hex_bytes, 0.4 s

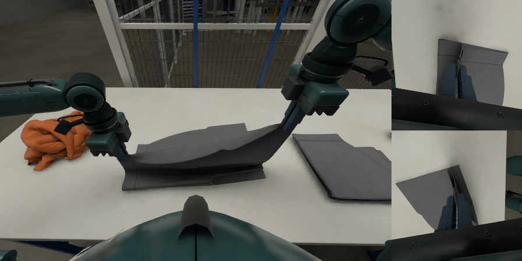R 220 245 266, -1 100 1, -1 1 -100, 5. L -213 365 261, 0 100 -1, 1 1 100, 6. Base. Head 0 45. Camera 1290, 0 71 71, 100 0 0

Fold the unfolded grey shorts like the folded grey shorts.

80A8677D1800800800FFF7FD7CB7EA800800800F77800800800800800
